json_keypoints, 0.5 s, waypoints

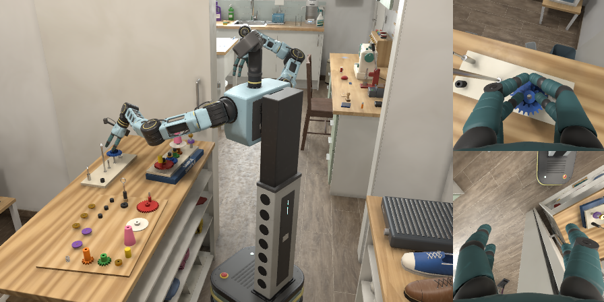R 392 -330 396, 0 0 -100, 0 100 0, 112, tips 19 -66 131, 19 66 131, -19 66 131, -19 -66 131. L 645 408 117, 37 37 -85, 71 -71 0, 0, tips 19 8 130, 19 -6 130, -19 -15 131, -19 19 131. Base. Camera -1044 1374 979, 61 -66 -43, -74 -68 -1
{"right": {"points": [392.6, -330.1, 516.4, 392.4, -396.1, 396.5, 392.4, -264.4, 396.3], "thumb": [18.6, -65.9, 131.1], "index": [18.6, 65.7, 131.2], "middle": [-18.6, 65.7, 131.2], "ring": [-18.6, -65.7, 131.2]}, "left": {"points": [600.1, 363.2, 218.8, 652.0, 400.8, 116.8, 637.8, 414.9, 116.8], "thumb": [18.6, 7.6, 130.4], "index": [18.6, -5.7, 130.5], "middle": [-18.6, -15.1, 130.9], "ring": [-18.6, 18.5, 131.1]}, "base": [0.0, 0.0, 0.000]}

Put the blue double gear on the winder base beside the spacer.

{"right": {"points": [392.5, -330.4, 516.4, 392.2, -396.3, 396.4, 392.2, -264.6, 396.4]}, "left": {"points": [607.9, 363.4, 206.1, 660.4, 401.2, 104.5, 646.3, 415.3, 104.4], "thumb": [18.6, 5.7, 129.5], "index": [18.6, -2.7, 129.4], "middle": [-18.6, -10.9, 129.4], "ring": [-18.6, 13.7, 129.9]}, "base": [-0.2, 0.1, 0.000]}
